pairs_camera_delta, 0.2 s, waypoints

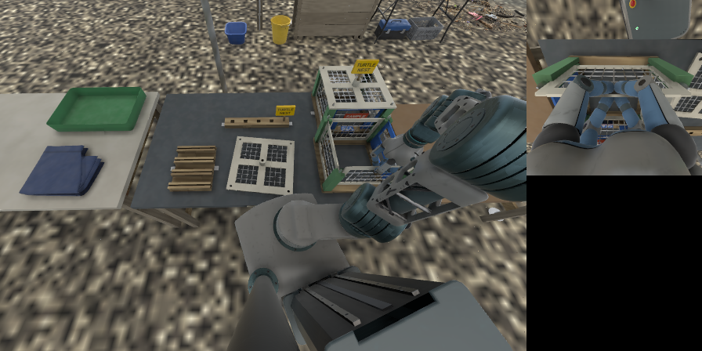R 439 -31 658, 0 44 90, -72 -62 31, 7, tips 0 -14 156, 13 0 156, 0 12 157, -12 0 156. Base. Camera 1534, 0 -44 -90

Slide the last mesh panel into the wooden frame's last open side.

position x=+0 y=+14 z=+26 rotation rx=+0.1 ry=+0.2 rz=-0.1 grip=-7 thumb thumb_x=+1 thumb_y=+22 thumb_z=-14 index index_x=-37 index_y=-1 index_z=-29 middle middle_x=+2 middle_y=-37 middle_z=-30 ring ring_x=+36 ring_y=-1 ring_z=-29
